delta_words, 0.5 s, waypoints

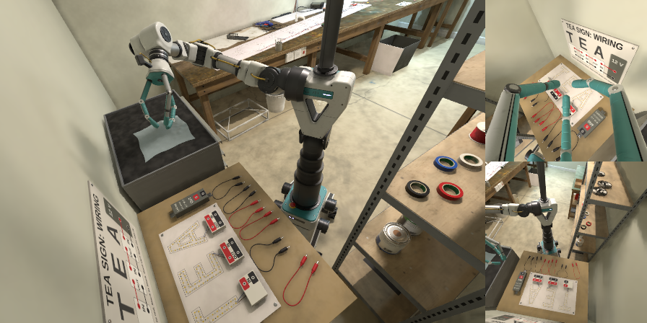R -288 384 555, 5 59 -80, -70 60 39, 25, tips 0 -19 200, 16 9 200, -16 10 200. Base. Camera 835, -8 72 69, 99 11 0

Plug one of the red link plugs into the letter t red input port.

R right 85 down 89 near 74 tipaway 1 ccw 4 tipright 35 open 1t500500499i500500500m500500500 B500500500
